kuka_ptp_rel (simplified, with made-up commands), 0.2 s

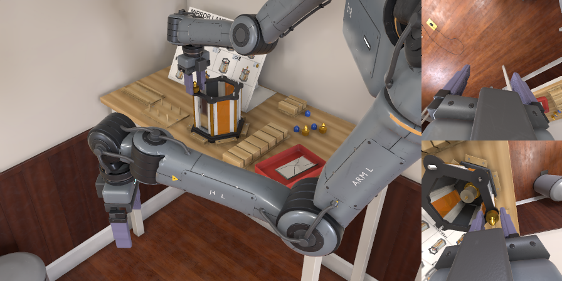R joints 35 15 46 48 67 -74 115, 418 -614 174, 0 0 -100, 73 68 0, 37. L joints 16 -6 -21 85 1 -103 21, 496 63 247, 0 0 -100, 0 -100 0, 94. Torso joints 655. Base. Camera 281 712 917, 6 -81 -58, -100 -5 -3

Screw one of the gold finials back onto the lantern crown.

R: PTP_REL {A1 -4.86, A2 0.39, A3 -5.56, A4 3.90, A5 -7.93, A6 -6.48, A7 -11.41}
L: PTP_REL {A1 0.03, A2 0.00, A3 0.02, A4 -0.09, A5 -0.01, A6 0.07, A7 -0.01}
